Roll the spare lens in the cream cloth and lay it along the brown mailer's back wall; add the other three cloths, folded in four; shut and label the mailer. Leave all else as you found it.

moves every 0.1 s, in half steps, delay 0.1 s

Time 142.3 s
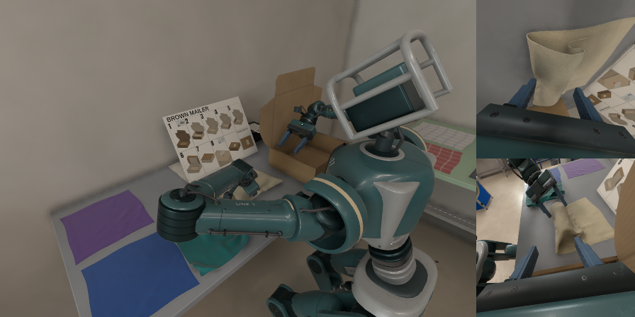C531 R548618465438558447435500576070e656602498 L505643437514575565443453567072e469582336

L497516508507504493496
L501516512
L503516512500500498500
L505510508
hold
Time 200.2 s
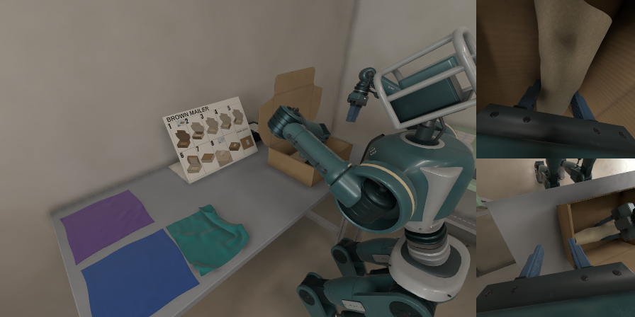C531 R634612520477595480428469437048e707596503 L577647500494582557445450567054e533570420

L493500509
L487498515
L482498520
L480498522
L482498522e502502504
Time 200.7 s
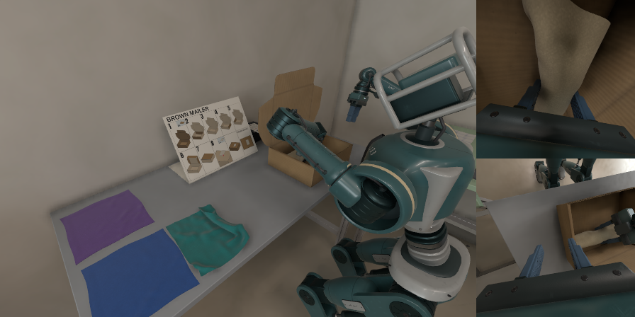C531 R634612520477595480428469437048e707596503 L574647503494583556445450567054e533571420

L482500522
L482498524
L484498522
L484498522
L488498517
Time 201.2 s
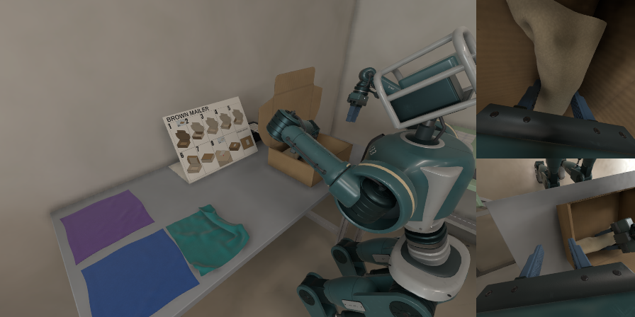C531 R634612520477595480428469437048e707595503 L569647509494583556445450567054e533573421

L491498511
L496498504
hold
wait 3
L500498498500500500510
L502496498500500500512
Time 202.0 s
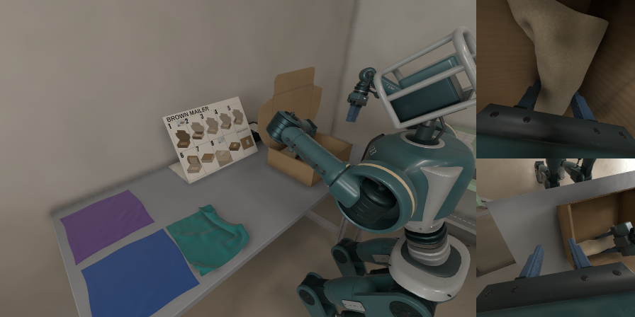C531 R634612520477595480428469437048e707595503 L567647511494582556445450567054e533575422

L504496496
L504498496
L501496494
L501494494
L501490492
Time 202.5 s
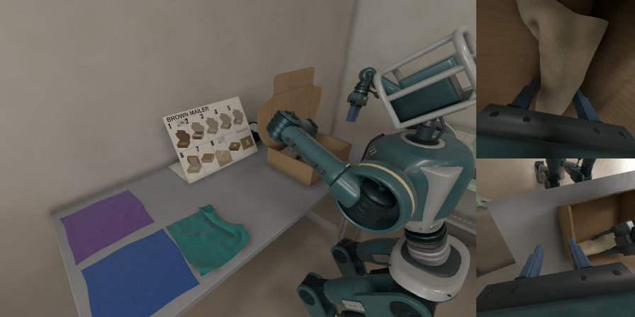C531 R634612520477595480428469437048e707595503 L568646510494582556445450567066e533574421

L501486490
L501480486
L500474482
L502466478498498500500
L502462476498498500497
